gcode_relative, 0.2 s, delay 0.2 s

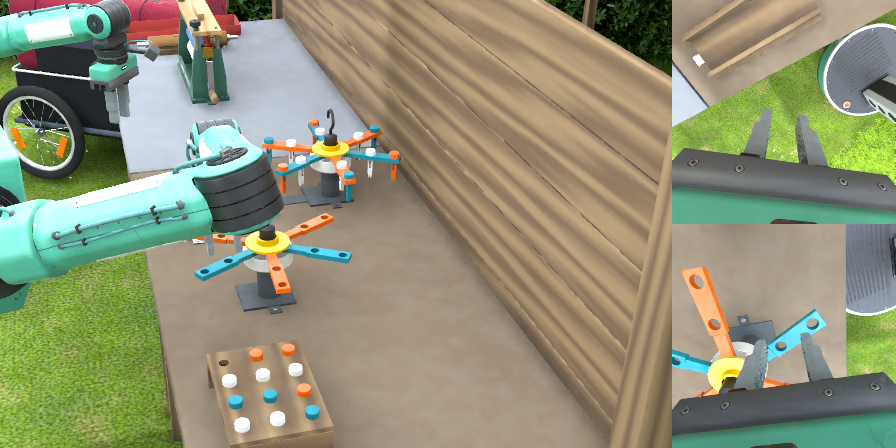R 477 -132 169, 2 1 -100, -97 24 -1, 38. L 438 343 256, 1 -1 -100, -77 -64 0, 28. Base. Camera -45 -1518 1038, 42 77 -49, 88 -47 1

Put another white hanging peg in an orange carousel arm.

T1 G91 G1 X1.2 Y-55.6 Z-0.1
